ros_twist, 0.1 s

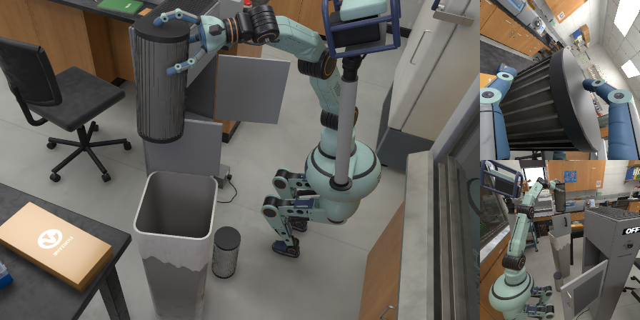R 444 569 1401, 80 59 -14, 58 -69 44, 123, tips 0 -81 146, 39 26 148, -70 39 147. Camera 21 1307 1869, 18 -68 -71, -93 -35 10

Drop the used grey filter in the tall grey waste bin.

twist: {linear: {x: -0.045, y: 0.171, z: -0.267}, angular: {x: -0.13, y: 0.12, z: -0.10}}
gripper: {position: 0.108}
thumb: {thumb_x: 0.000, thumb_y: 0.000, thumb_z: 0.000}
index: {index_x: 0.000, index_y: 0.000, index_z: 0.000}
middle: {middle_x: 0.000, middle_y: 0.000, middle_z: 0.000}
